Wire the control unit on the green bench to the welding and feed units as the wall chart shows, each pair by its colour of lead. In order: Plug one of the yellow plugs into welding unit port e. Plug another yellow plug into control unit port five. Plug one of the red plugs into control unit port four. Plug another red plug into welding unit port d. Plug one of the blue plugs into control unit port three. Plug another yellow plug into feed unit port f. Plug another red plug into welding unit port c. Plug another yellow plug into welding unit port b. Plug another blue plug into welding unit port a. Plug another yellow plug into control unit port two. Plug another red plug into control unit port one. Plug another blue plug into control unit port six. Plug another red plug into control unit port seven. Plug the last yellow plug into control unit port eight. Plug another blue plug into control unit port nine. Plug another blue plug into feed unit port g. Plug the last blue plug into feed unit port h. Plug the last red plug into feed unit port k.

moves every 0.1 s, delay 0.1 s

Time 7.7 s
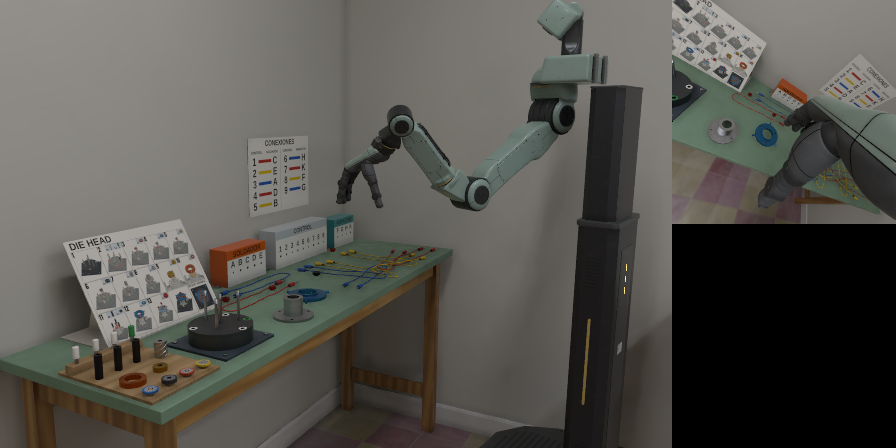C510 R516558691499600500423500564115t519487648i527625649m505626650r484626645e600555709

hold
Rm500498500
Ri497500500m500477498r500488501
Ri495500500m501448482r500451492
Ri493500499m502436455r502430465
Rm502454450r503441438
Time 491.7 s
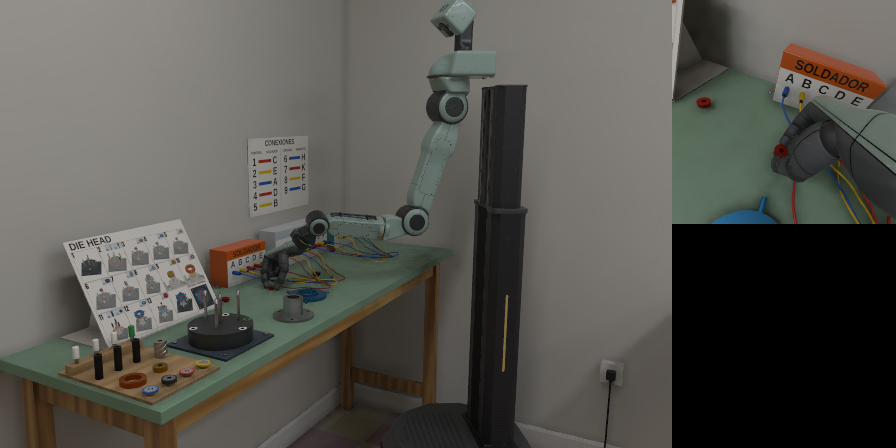C510 R444638755481594472417500556015t520532648i520581650m508551586r487549578e566587780

Rt499494500
Rt500496500m499501502
R500500500t500497501i499502500
R500497500m500501501
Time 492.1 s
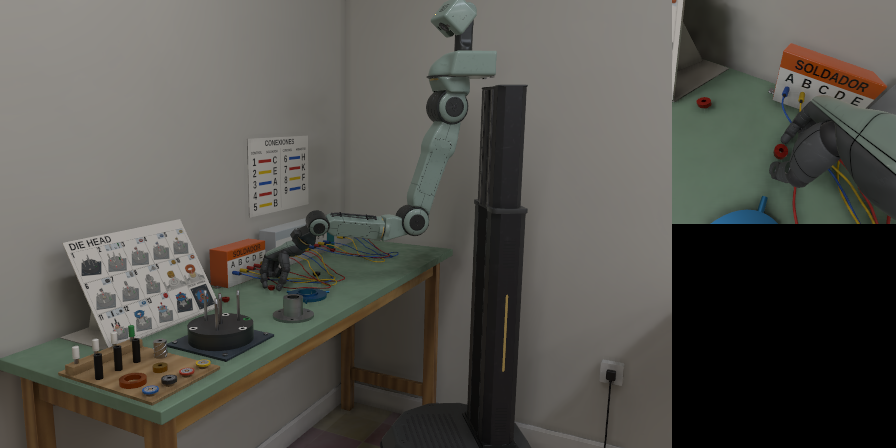C510 R444638755481594472417500556023t519526648i520584650m508551589r487548580e566587780

R500492500t500500501
R500485500t500504500i500497500m500501500
R500479501t501508499i501492499m500500497r500500497
R504474506t500502500i500499500m500501500r500501500
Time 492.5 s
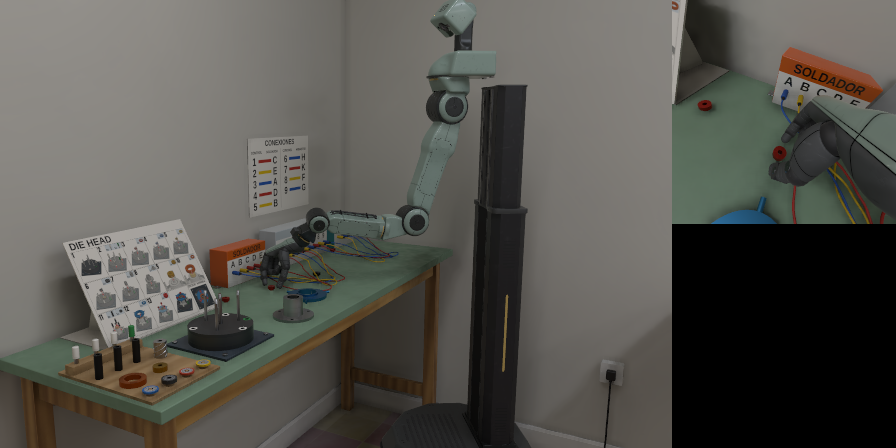C510 R445634755481594472417500556023t519526649i520584650m508552589r487548580e566587780

R507473510m500500501r500500501
R505483508t500498500
R502494503
hold
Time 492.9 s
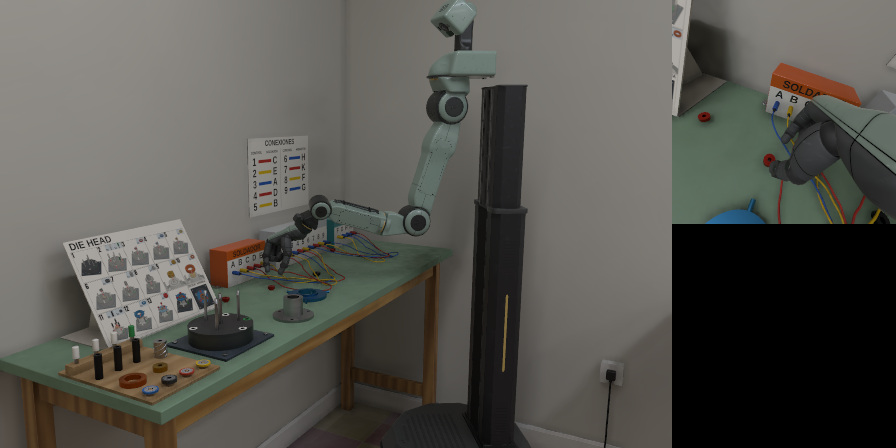C510 R447625758481594472417500556021t520528649i520584650m508552589r487548580e567588781

hold
hold
hold
R505488497t500499500i500501500
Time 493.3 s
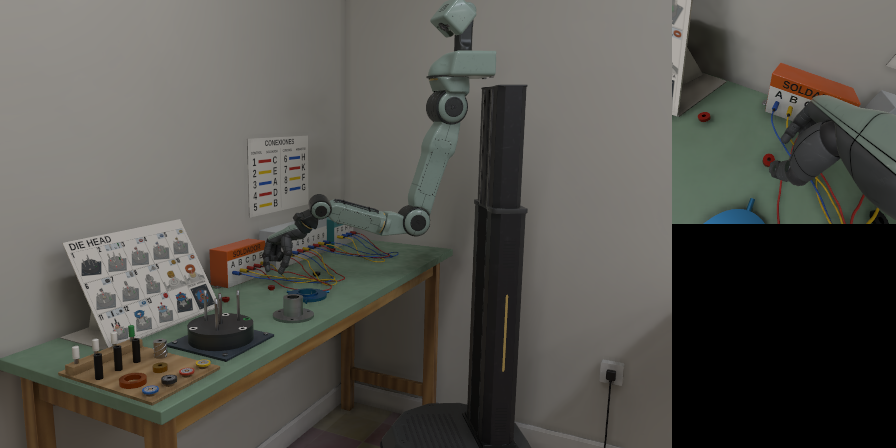C510 R447625758481594472417500556021t520528649i520584650m508552589r487548580e567588781

R511476493t500496500i500504500
R517466490
R521460488
R521457488t500499500
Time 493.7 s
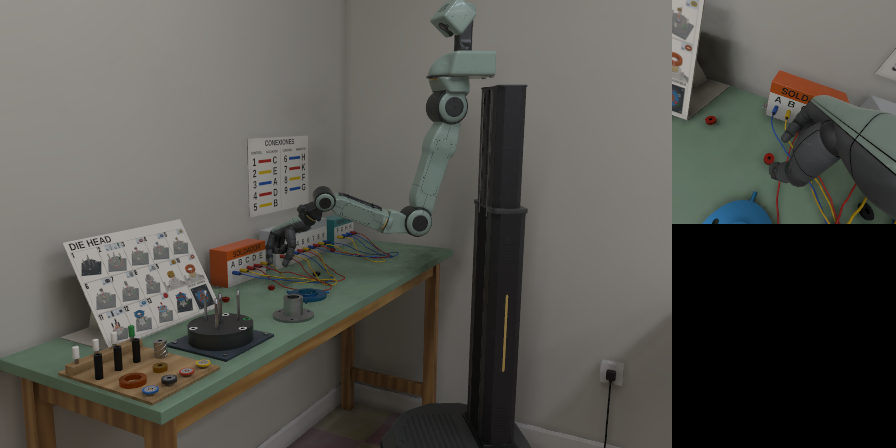C510 R452613755481594472417500556026t519524649i520588650m508552589r487548580e569588780

R519459488
R516464489
R514470491
R512476493
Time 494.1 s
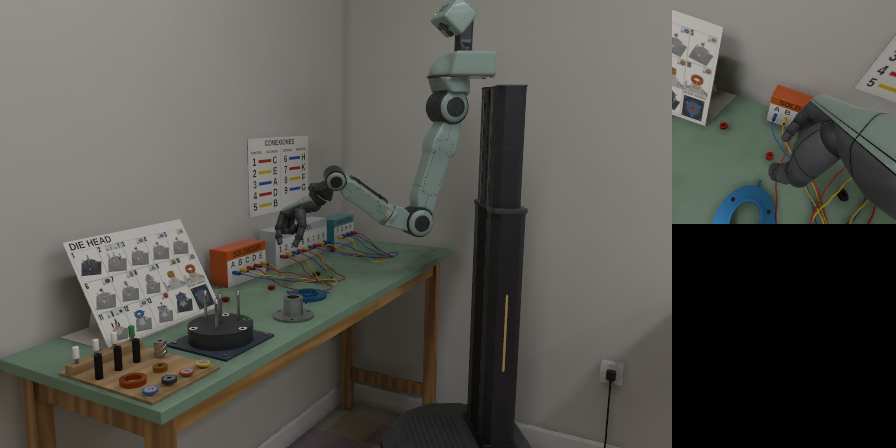C510 R460596750480594472417500556027t519524649i520588650m508552589r487548580e568588778

R509482495
R505490497
hold
hold
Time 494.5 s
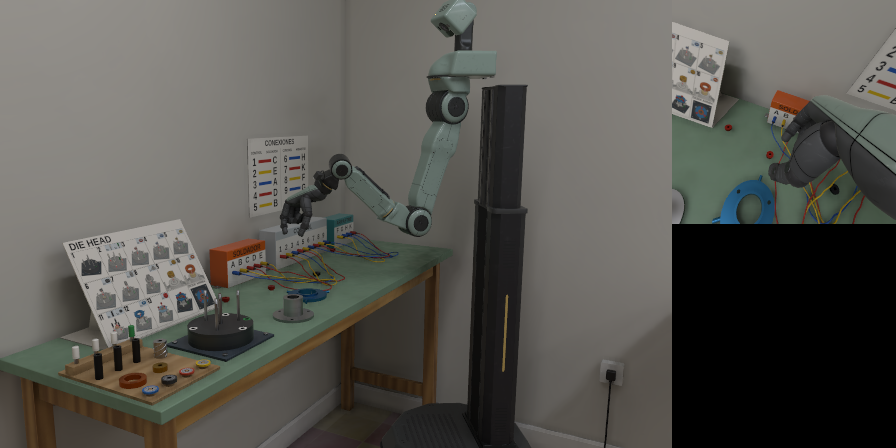C510 R464590748481594472417500556027t519524649i520588650m508552589r487548580e567588777

hold
hold
R500499500
hold
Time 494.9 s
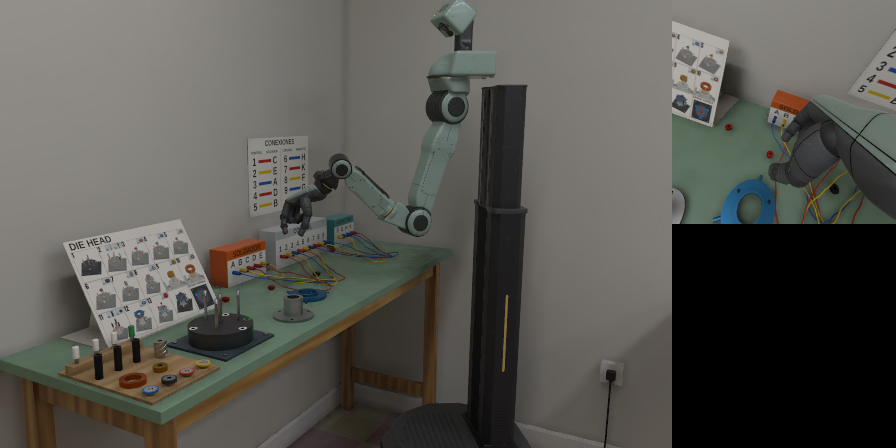C510 R464590748481594472417500556027t519524649i520588650m508552589r487548580e567587777

hold
hold
hold
hold
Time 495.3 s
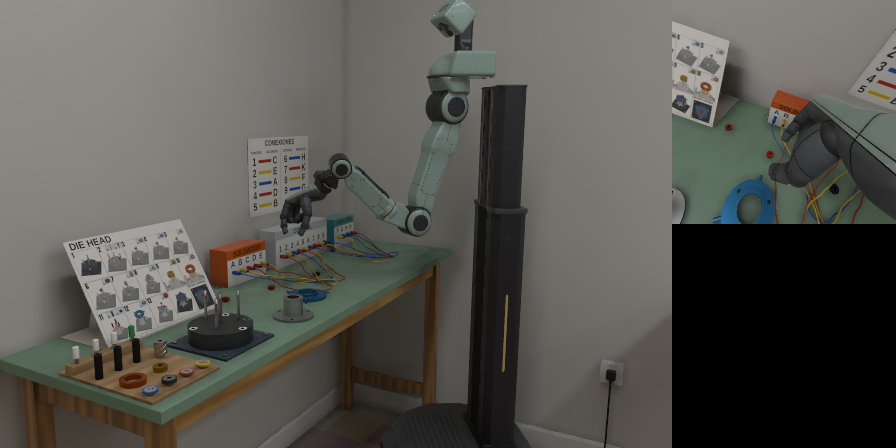C510 R464590748481594472417500556027t519524649i520588650m508552589r487548580e567587777

hold
hold
hold
hold
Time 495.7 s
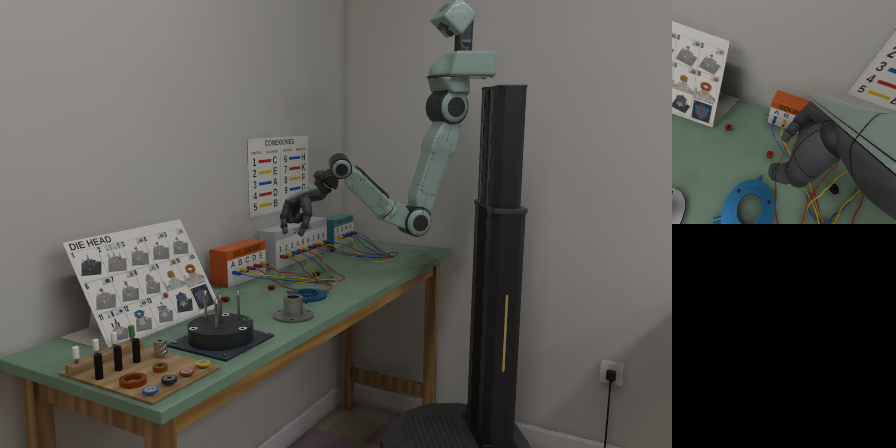C510 R464590748481594472417500556027t519524649i520588650m508552589r487548580e567587777

done
